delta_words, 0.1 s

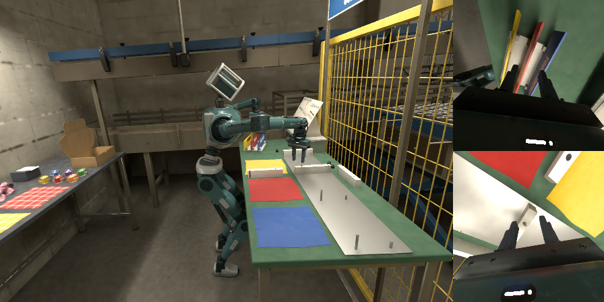R 374 470 1231, -2 100 2, -70 -2 72, 44. L 220 405 1880, -1 100 -1, 98 1 -21, 42. Base. Camera 559, -2 30 95, 100 7 0

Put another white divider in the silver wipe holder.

R left 15 up 2 ccw 9 L right 0
